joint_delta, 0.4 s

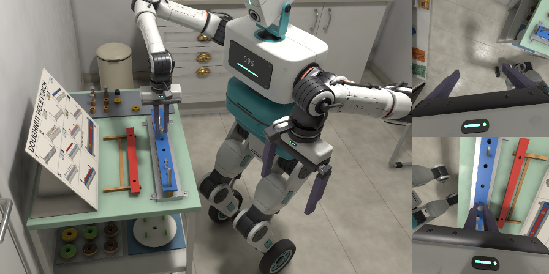R joints 115 30 -113 108 -72 75 8, 418 -109 101, 0 0 -100, 89 -45 0, 17. L joints 148 59 -130 80 114 -107 14, 430 449 300, 0 0 -100, 0 -100 0, 128. Torso joints 298. Base. Camera 998 816 972, -50 -59 -64, -79 61 6

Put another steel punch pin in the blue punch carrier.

R479493472505472463510496 L500500500501500500500500 B500500500
